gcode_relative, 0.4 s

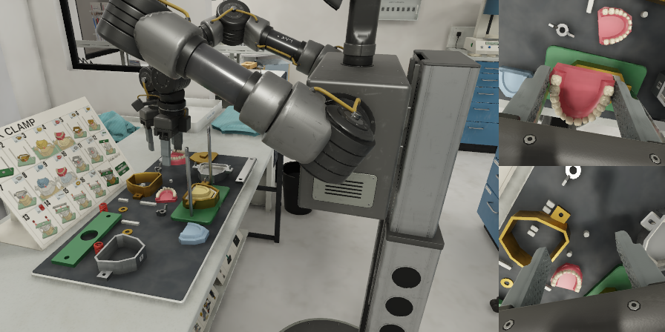R 609 -118 956, 1 -1 -100, -58 -81 0, 67. L 490 39 997, 8 0 -100, 6 -100 0, 63. Base. Camera 46 827 1386, 26 -87 -43, -96 -28 0

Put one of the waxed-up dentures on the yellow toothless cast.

T1 G91 G1 X-8.1 Y-29.8 Z6.6 A0.4 B0.3 C1.2 S67.0
T2 G91 G1 X-32.8 Y-33.0 Z-61.0 A0.0 B0.0 C0.0 S53.8
